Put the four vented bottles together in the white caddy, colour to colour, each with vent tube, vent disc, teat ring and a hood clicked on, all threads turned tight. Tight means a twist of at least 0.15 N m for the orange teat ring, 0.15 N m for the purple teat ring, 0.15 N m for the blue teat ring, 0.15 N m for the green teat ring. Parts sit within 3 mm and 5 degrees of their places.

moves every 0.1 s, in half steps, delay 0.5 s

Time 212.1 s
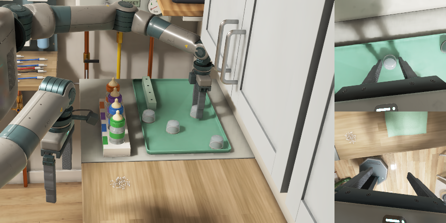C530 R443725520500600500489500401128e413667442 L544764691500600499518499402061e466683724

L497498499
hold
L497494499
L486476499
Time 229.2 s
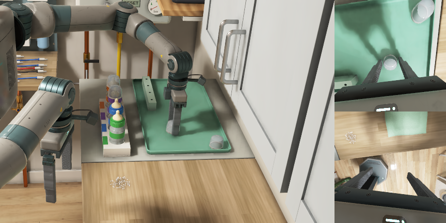C530 R443724520500600500489500401128e413667442 L521765660500600500518500402061e466684724

L497494499
L492472498
L482446497500500500495
L463416492
L440398485
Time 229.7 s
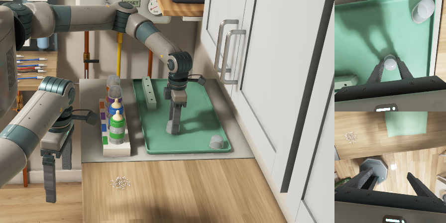C530 R443724520500600500489500401128e413667442 L521765660500600500518500402046e466684724

L418390479
L401388475e484446524
L387392472
L380398472
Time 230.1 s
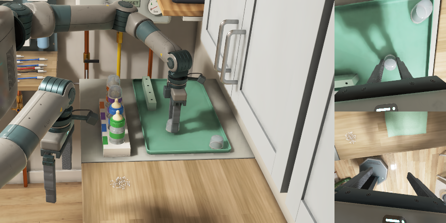C530 R443725520500600500489500401128e413667442 L520761660500600500518500402044e465681726

L374406468
L368414467
L366426466
L366442466e501466497
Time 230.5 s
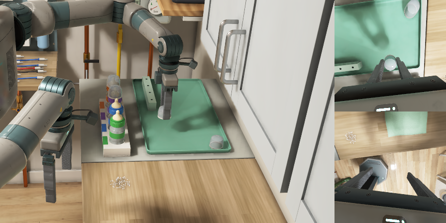C530 R443724520500600500489500401128e413667442 L510747657501600500518500402044e463676729

L379470470e504474495
L398492475e508490490
L431506483e508502493
L460506491e504502495
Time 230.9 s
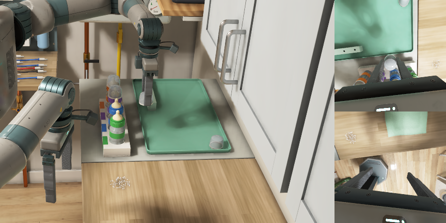C530 R443724520500600500489500401128e413667442 L490730652501600500518500402044e460667732

hold
hold
hold
hold
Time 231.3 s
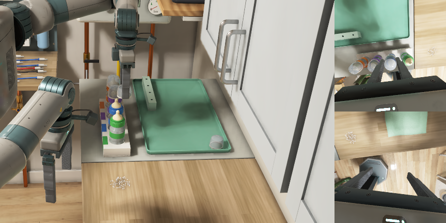C530 R443724520500600500489500401128e413667442 L473725647501600500518500402044e461664731

hold
hold
L500520500499500498490
L500540500
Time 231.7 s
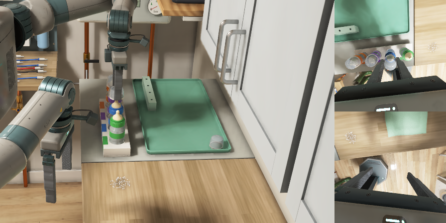C530 R443724520500600500489500401128e413667442 L469726647500600500518500402044e461664731

L498554501
L498554501
L497546499
L497538499
L497524499
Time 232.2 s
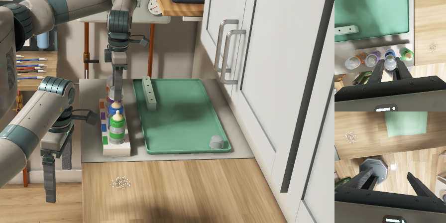C530 R443724520500600500489500401128e413667442 L470728647500600500518500402043e461666731

hold
hold
hold
L498504501
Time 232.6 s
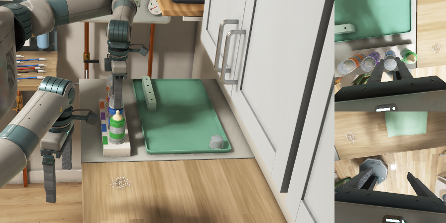C530 R443724520500600500489500401128e413667442 L470735647500600500518500402046e461670731

L498496501
hold
hold
L497496499
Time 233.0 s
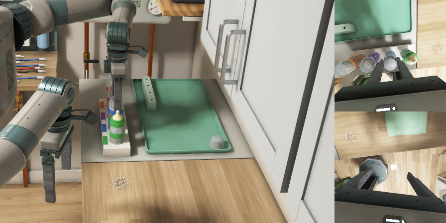C530 R443725520500600500489500401128e413667442 L470736647501600500518500402047e461671731

L497496499
hold
hold
L500496500500502500514
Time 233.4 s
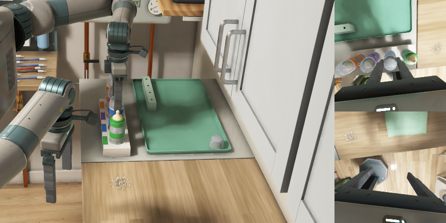C530 R443725520500600500489500401128e413667442 L470736647500600500518500402047e461671731

hold
L498498501
hold
L497494502
L497472499
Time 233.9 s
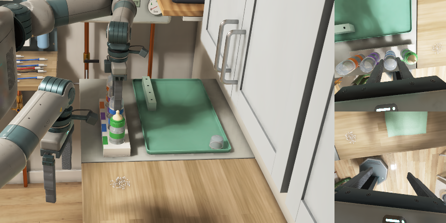C530 R443724520500600500489500401128e413667442 L470736647500600500518500402050e461671731

L500446500
L511432498
L527436498e505460492
L562458495
L601484493
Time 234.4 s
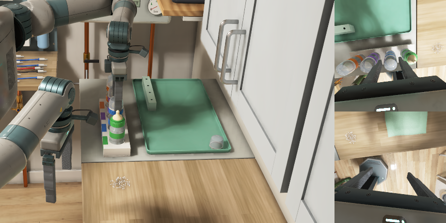C530 R443724520500600500489500401128e413667442 L470735647500600500517500402061e461670731

L630510492
L645526490
L653536490e540522450
L652542488e543520444
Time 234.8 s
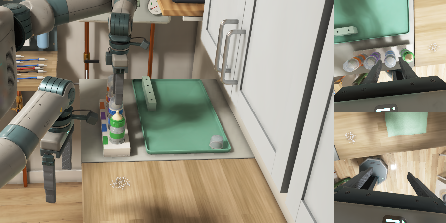C530 R443724520500600500489500401128e413667442 L471728646500600500517500402061e461666731

L653546490
L651550491
L653552490
L652552488
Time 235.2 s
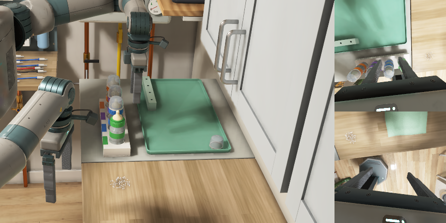C530 R443725520500600500489500401128e413667442 L491727645499600500517500402061e466667725

L652554488
L650554489
L645554490
L641554490
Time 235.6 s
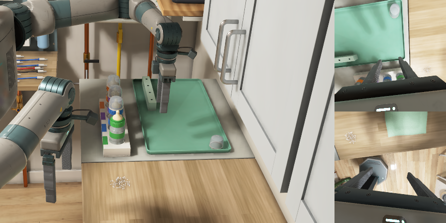C530 R443724520500600500489500401128e413667442 L511733643499600500518500402061e471669718

L626548492
L604540494
L568528497
L537514499
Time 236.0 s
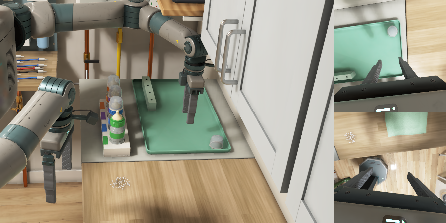C530 R443725520500600500489500401128e413667442 L537742641498600499517500402061e480675702

hold
L504500502
hold
hold
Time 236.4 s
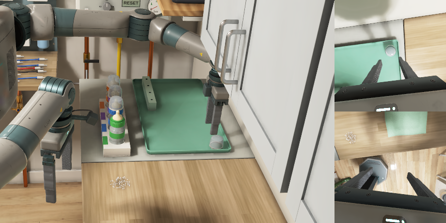C530 R443725520500600500489500401128e413667442 L555749640498600499518500402061e485677689

hold
hold
hold
L498498504
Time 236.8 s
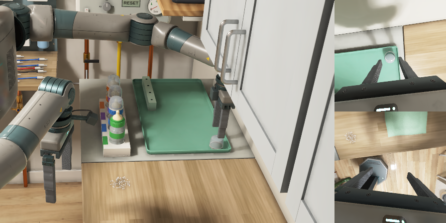C530 R443724520500600500489500401128e413667442 L559751639500600500517500402061e486678684

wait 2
L499524503
L497548502
L497566502
L497566502
L498546501
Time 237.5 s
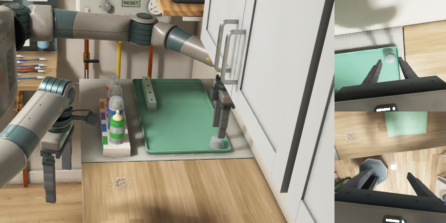C530 R443725520500600500489500401128e413667442 L560751640500600500517500402061e486678684

L497526502
hold
hold
hold
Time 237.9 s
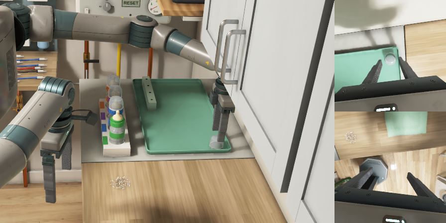C530 R443725520500600500489500401128e413667442 L560757640500600500517500402061e486681683

L498498501500498500480
hold
hold
L497498502
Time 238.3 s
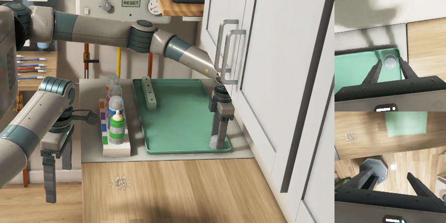C530 R443725520500600500489500401128e413667442 L560763640500600500517500402061e486684683

L494494501
L481476500500500500494
L463454497
L435434492
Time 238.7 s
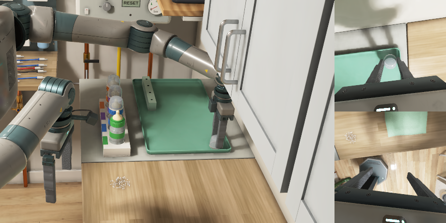C530 R443725520500600500489500401128e413667442 L560763640500600500518500402046e486684682

L405424489500500500500
L380422486
L364424484e475460578
L356428481
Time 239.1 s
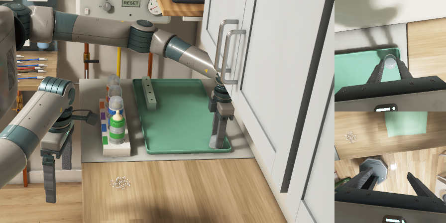C530 R443725520500600500489500401128e413667442 L559761639500600500518500402045e485683685

L350430480
L348434479
L348436479
L346438480
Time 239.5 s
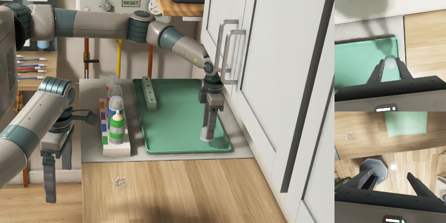C530 R443725520500600500489500401128e413667442 L548752638501600500518500402044e483679694

L345440479
L345442479e487466522
L345446479
L345450479
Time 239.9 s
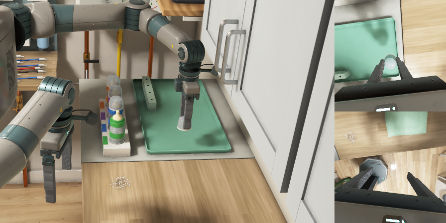C530 R443725520500600500489500401128e413667442 L527741635502600500518500402044e478673706

L350456480
L366468483
L389478485
L424490490
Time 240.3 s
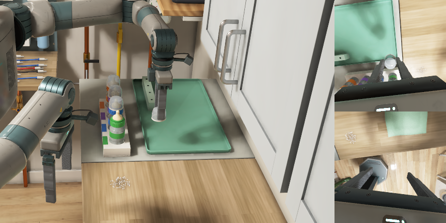C530 R443725520500600500489500401128e413667442 L501731631502600500518500402044e475667712

L456494496
hold
L491498501
hold
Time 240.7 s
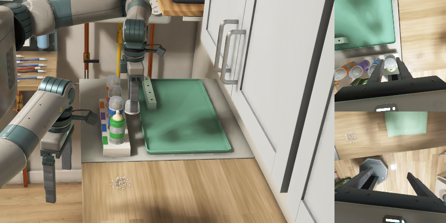C530 R443724520500600500489500401128e413667442 L482725628502600500518500402044e475664712

hold
L498520501500500500490
L498540501e501522502
L498554501
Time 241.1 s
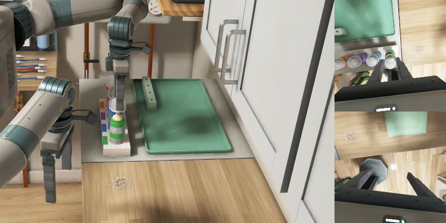C530 R443725520500600500489500401128e413667442 L473724627500600500518500402044e475663711

L498552501
L498544501
L498538501
L497526502
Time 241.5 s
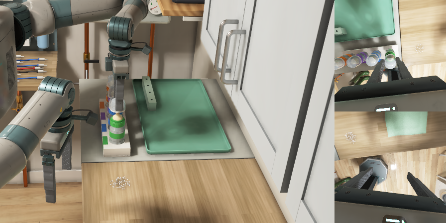C530 R443725520500600500489500401128e413667442 L472726627500600500518500402043e476664711

L498516501
hold
hold
L498504501
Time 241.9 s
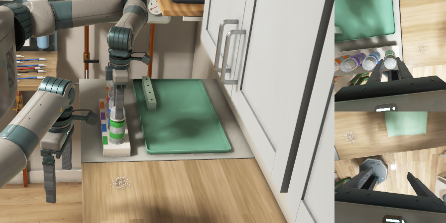C530 R443725520500600500489500401128e413667442 L472733627500600500518500402046e476668711

L498498501
L499496503
hold
hold
hold
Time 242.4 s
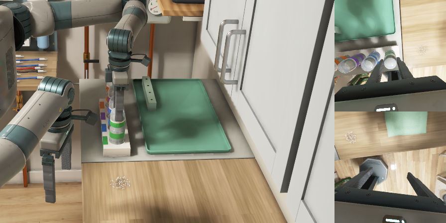C530 R443724520500600500489500401128e413667442 L472734627500600500518500402047e476669711

hold
hold
L500498500500500500516
hold
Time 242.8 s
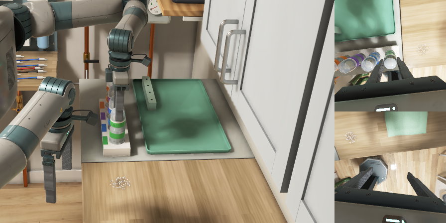C530 R443725520500600500489500401128e413667442 L473734627500600500518500402048e476669711

hold
hold
L497494502
L497472502
L497442502
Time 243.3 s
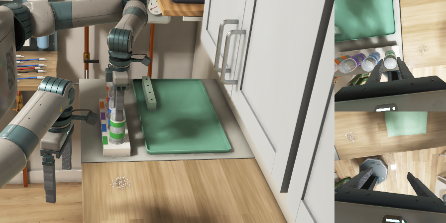C530 R443724520500600500489500401128e413667442 L473734627500600500518500402062e476669711

L498410501
L498390501e496432498
L498388501e495430496
L497398502e493434497
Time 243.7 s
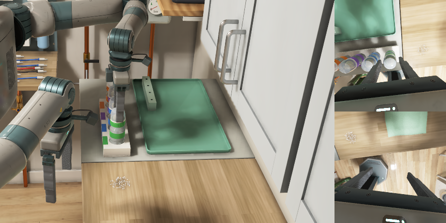C530 R443725520500600500489500401128e413667442 L473734627500600500518500402064e476669711

L497428502
L497458502
hold
hold
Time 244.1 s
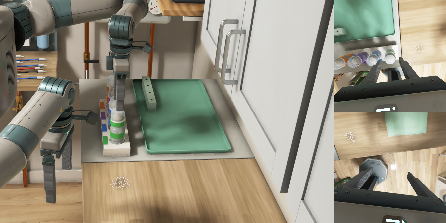C530 R443724520500600500489500401128e413667442 L473721627500600500518500402064e475663711

hold
hold
hold
hold
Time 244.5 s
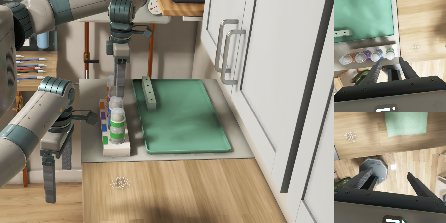C530 R443725520500600500489500401128e413667442 L473710627500600500518500402064e474654711

hold
hold
hold
hold
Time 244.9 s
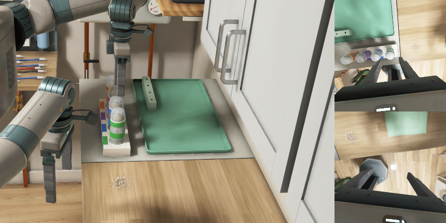C530 R443725520500600500489500401128e413667442 L473710627500600500518500402064e474653711

hold
hold
hold
hold
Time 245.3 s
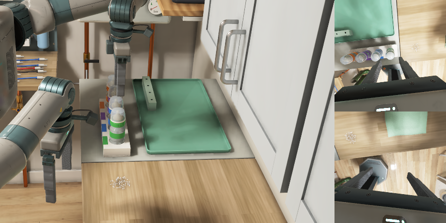C530 R443725520500600500489500401128e413667442 L473710627500600500518500402064e474653711

done
